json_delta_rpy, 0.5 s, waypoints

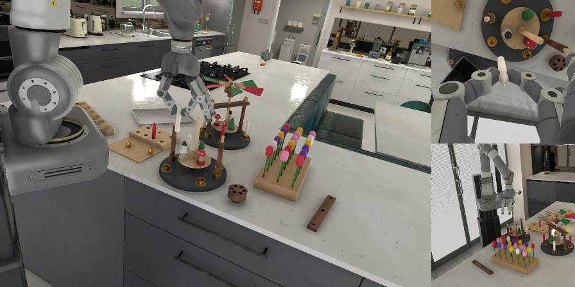R 423 84 246, 5 -3 -100, 71 -70 5, 7, tips 0 -16 174, 30 99 175, 0 14 177, -30 100 175. Base. Camera -23 -698 569, 56 71 -43, 82 -56 14

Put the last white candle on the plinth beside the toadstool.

{"arm": {"position": {"x": 41.0, "y": -84.5, "z": -63.6}, "rotation": {"roll": -0.7, "pitch": 0.2, "yaw": -11.4}, "grip": 0.00, "thumb": {"thumb_x": 0.0, "thumb_y": 25.9, "thumb_z": -13.7}, "index": {"index_x": 0.0, "index_y": -0.2, "index_z": 0.1}, "middle": {"middle_x": 0.0, "middle_y": -39.2, "middle_z": -24.0}, "ring": {"ring_x": 0.0, "ring_y": -0.3, "ring_z": 0.1}}}
